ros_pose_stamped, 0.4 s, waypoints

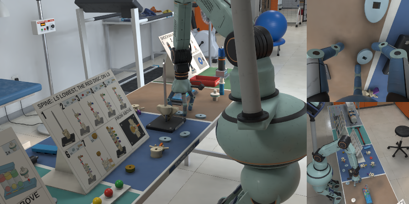R 311 -209 15, -1 0 -100, 43 90 0, 72, tips 0 -44 146, 38 22 146, -38 22 146. Base. Camera -329 1204 590, 46 -83 -32, -88 -47 -5
pose: {position: {x: 0.3107, y: -0.2085, z: 0.0149}, orientation: {x: -0.218, y: -0.976, z: -0.001, w: 0.003}}
gripper: {position: 0.0716}
thumb: {thumb_x: 0.0000, thumb_y: -0.0437, thumb_z: 0.1463}
index: {index_x: 0.0380, index_y: 0.0218, index_z: 0.1464}
middle: {middle_x: -0.0380, middle_y: 0.0218, middle_z: 0.1463}
base: {forward: 0.0000, left: 0.0000, turn_left: 0.000}

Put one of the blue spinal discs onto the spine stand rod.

pose: {position: {x: 0.3105, y: -0.2075, z: 0.0139}, orientation: {x: -0.218, y: -0.976, z: -0.001, w: 0.004}}
gripper: {position: 0.0512}
thumb: {thumb_x: 0.0000, thumb_y: -0.0317, thumb_z: 0.1463}
index: {index_x: 0.0280, index_y: 0.0158, index_z: 0.1464}
middle: {middle_x: -0.0281, middle_y: 0.0158, middle_z: 0.1464}
base: {forward: -0.0001, left: 0.0001, turn_left: 0.000}
